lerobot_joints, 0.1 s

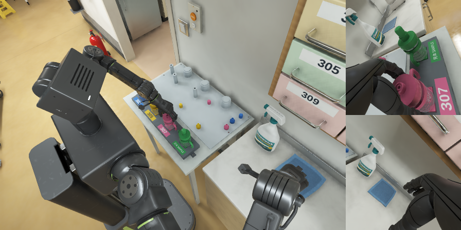R joints -64 76 92 125 87 -81 21, 376 -426 389, 0 0 -100, 100 0 0, 81, tips 13 -10 103, 18 89 104, 3 90 105, -11 90 102, -24 88 86. L joints 75 67 -112 128 54 -32 13, 359 161 100, -2 2 -100, -48 88 3, 63, tips 13 -2 105, 20 -77 106, 5 -77 106, -8 -34 56, -18 -33 50. Torso joints 841. Base. Camera 101 -452 1009, 26 54 -80, 79 -60 -15
{"right_j1.pos": -64.5, "right_j2.pos": 75.8, "right_j3.pos": 92.2, "right_j4.pos": 125.0, "right_j5.pos": 87.2, "right_j6.pos": -81.1, "right_j7.pos": 21.1, "right_grip.pos": 100, "right_thumb_x.pos": 12.5, "right_thumb_y.pos": -10.3, "right_thumb_z.pos": 103.3, "right_index_x.pos": 17.8, "right_index_y.pos": 89.0, "right_index_z.pos": 104.3, "right_middle_x.pos": 3.3, "right_middle_y.pos": 89.6, "right_middle_z.pos": 105.3, "right_ring_x.pos": -10.5, "right_ring_y.pos": 89.9, "right_ring_z.pos": 102.2, "right_little_x.pos": -23.7, "right_little_y.pos": 87.8, "right_little_z.pos": 85.8, "left_j1.pos": 75.0, "left_j2.pos": 67.2, "left_j3.pos": -112.2, "left_j4.pos": 128.5, "left_j5.pos": 53.7, "left_j6.pos": -31.7, "left_j7.pos": 12.7, "left_grip.pos": 78, "left_thumb_x.pos": 12.6, "left_thumb_y.pos": -1.6, "left_thumb_z.pos": 104.6, "left_index_x.pos": 20.2, "left_index_y.pos": -76.9, "left_index_z.pos": 105.5, "left_middle_x.pos": 5.1, "left_middle_y.pos": -77.1, "left_middle_z.pos": 105.7, "left_ring_x.pos": -8.2, "left_ring_y.pos": -33.8, "left_ring_z.pos": 55.6, "left_little_x.pos": -17.6, "left_little_y.pos": -33.3, "left_little_z.pos": 49.7, "t1.pos": 841.3, "forward.pos": 0.0, "left.pos": 0.0, "turn_left.pos": 0.0}

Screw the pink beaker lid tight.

{"right_j1.pos": -64.5, "right_j2.pos": 75.8, "right_j3.pos": 92.2, "right_j4.pos": 125.0, "right_j5.pos": 87.2, "right_j6.pos": -81.1, "right_j7.pos": 21.1, "right_grip.pos": 100, "right_thumb_x.pos": 12.5, "right_thumb_y.pos": -10.3, "right_thumb_z.pos": 103.3, "right_index_x.pos": 17.8, "right_index_y.pos": 89.0, "right_index_z.pos": 104.3, "right_middle_x.pos": 3.3, "right_middle_y.pos": 89.6, "right_middle_z.pos": 105.3, "right_ring_x.pos": -10.6, "right_ring_y.pos": 89.9, "right_ring_z.pos": 102.2, "right_little_x.pos": -23.7, "right_little_y.pos": 87.8, "right_little_z.pos": 85.8, "left_j1.pos": 57.8, "left_j2.pos": 66.0, "left_j3.pos": -98.7, "left_j4.pos": 136.9, "left_j5.pos": 17.9, "left_j6.pos": -54.4, "left_j7.pos": 64.8, "left_grip.pos": 78, "left_thumb_x.pos": 12.7, "left_thumb_y.pos": -1.6, "left_thumb_z.pos": 104.6, "left_index_x.pos": 20.2, "left_index_y.pos": -77.3, "left_index_z.pos": 105.5, "left_middle_x.pos": 5.1, "left_middle_y.pos": -77.7, "left_middle_z.pos": 105.7, "left_ring_x.pos": -8.2, "left_ring_y.pos": -33.8, "left_ring_z.pos": 55.6, "left_little_x.pos": -17.4, "left_little_y.pos": -33.3, "left_little_z.pos": 49.9, "t1.pos": 841.3, "forward.pos": 0.0, "left.pos": -0.1, "turn_left.pos": 0.0}
